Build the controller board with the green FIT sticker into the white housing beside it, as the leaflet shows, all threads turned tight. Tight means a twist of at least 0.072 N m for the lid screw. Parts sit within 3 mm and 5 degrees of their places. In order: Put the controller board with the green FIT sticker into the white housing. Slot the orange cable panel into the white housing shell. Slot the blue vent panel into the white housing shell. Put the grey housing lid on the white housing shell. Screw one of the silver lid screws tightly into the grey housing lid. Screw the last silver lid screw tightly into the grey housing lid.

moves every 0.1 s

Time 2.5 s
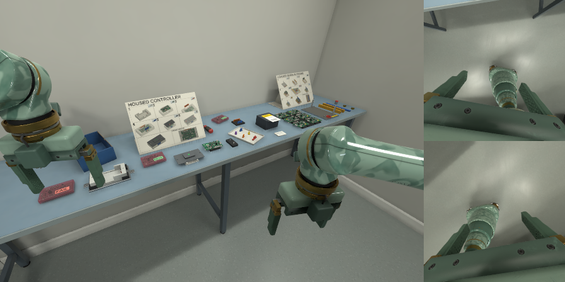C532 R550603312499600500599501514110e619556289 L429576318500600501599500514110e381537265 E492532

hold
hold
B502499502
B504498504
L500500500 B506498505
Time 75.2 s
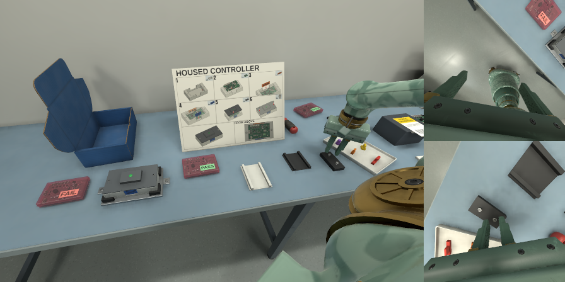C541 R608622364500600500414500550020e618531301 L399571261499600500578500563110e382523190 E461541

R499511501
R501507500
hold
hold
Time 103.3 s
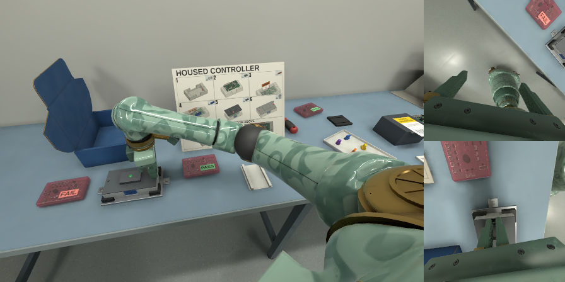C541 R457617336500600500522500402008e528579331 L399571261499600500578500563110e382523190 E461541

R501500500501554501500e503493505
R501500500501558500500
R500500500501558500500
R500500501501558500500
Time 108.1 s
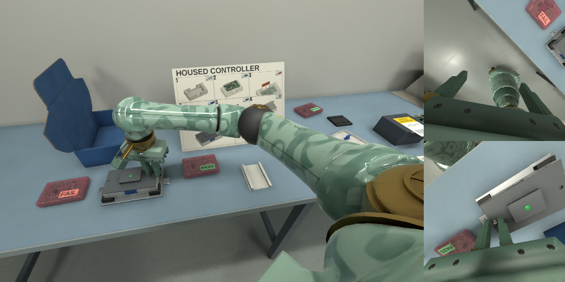C541 R457617336500600500400500502016e529568335 L399571261499600500578500563110e382523190 E461541

R501499500500442500500
R500499500499441500500
R500500499499442500500e498514494
R500500499500442500500
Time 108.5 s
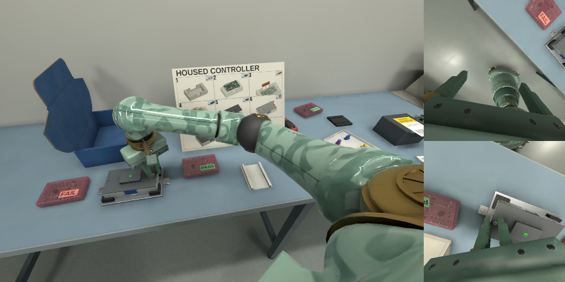C541 R457617336500600499436499424016e529573333 L399571261499600500578500563110e382523190 E461541

R500500499500442500500
R501500500500442499500
R501500500500442499500
R500500499499446500484e497513493
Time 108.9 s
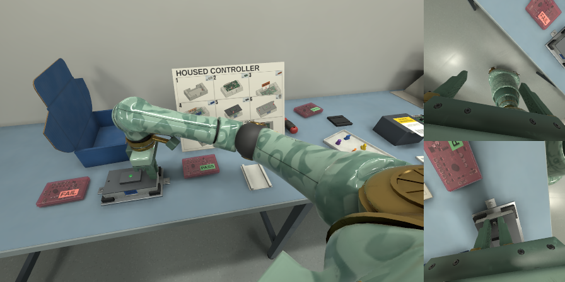C541 R457617336500600500518500402016e528578331 L399571261499600500578500563110e382523190 E461541

R500500499499466500500
hold
hold
R500500500501504500500
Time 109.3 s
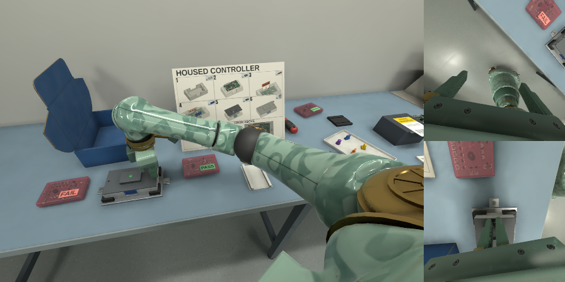C541 R457617336500600500536500407008e527580330 L399570261499600500578500563110e382523190 E461541

R500500500501525500500
R501500500500547500500
R501500500501556501500
R501500500501558501500
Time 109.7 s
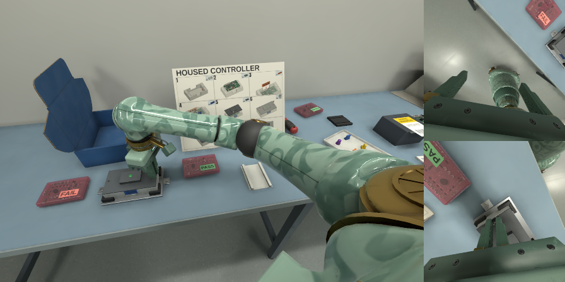C541 R457617336500600500468500405008e529577332 L399570261499600500578500563110e382523190 E461541

R501500501501559500500
R501500501501558500500
R501500501501558500500e501492503
R501500501501558500500
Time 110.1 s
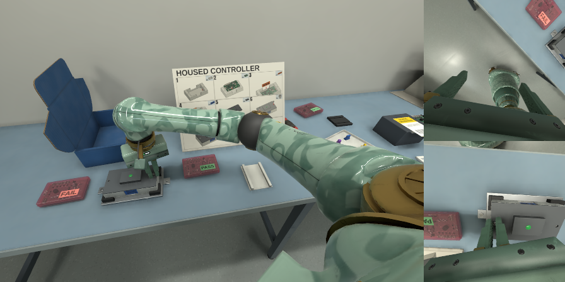C541 R457618336499600500406499465008e529572334 L399571261499600500578500563110e382523190 E461541

R501500502501558500500
R501500502501559500500
R502500502501559500500
R502500502501558500500
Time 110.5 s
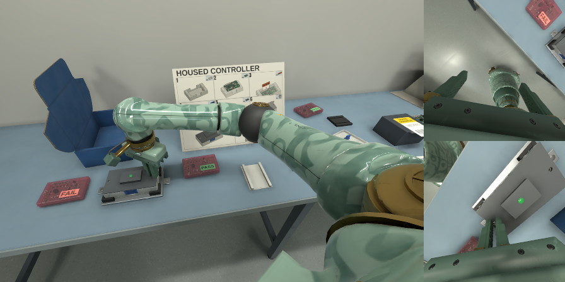C541 R457618336499600500414499551008e530567336 L399571261499600500578500563110e382523190 E461541

R502500502501558499500
R503500502501558499500
R503500502501558500500
R503500501501559500500
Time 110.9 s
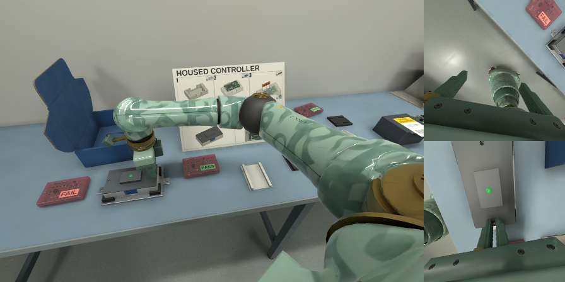C541 R457618336499600500485500599008e530562337 L399571261499600500578500563110e382523190 E461541

R503500501501559499500
R503500501501559499500
R503500501501558500500
R503500500501558500500
